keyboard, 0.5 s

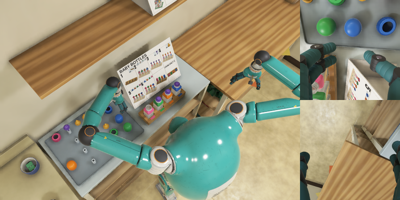R 554 1172 771, 0 100 0, -95 0 30, 126, tips 0 -75 146, 12 74 147, -12 74 147. L -159 1291 687, 4 100 -3, -68 5 73, 44, tips 0 31 146, 12 -30 147, -12 -30 147. Base. Camera 1453, 1 87 49, 100 -2 0

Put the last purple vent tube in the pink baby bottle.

L> a131 f14 s45 i1 j1
